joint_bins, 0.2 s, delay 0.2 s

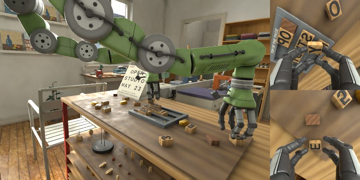R joints 25 43 10 46 138 122 62, 606 -442 55, 0 0 -100, 62 78 0, 44, tips 18 -30 147, 18 30 147, -18 29 146, -18 -29 146. L joints -23 24 43 32 149 111 24, 609 -54 77, 10 -14 -99, 81 59 0, 34, tips 18 24 147, 18 -26 147, -18 -7 141, -18 7 141. Torso joints 710. Base. Camera 42 -614 285, 60 78 -20, 80 -60 3

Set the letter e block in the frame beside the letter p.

128 127 129 129 127 129 128 89 128 128 128 128 128 128 128 128 128 128 128 128 126 161 97 110 140 111 101 39 128 128 128 128 128 128 128 128 128 128 128 128 128 128 128 128
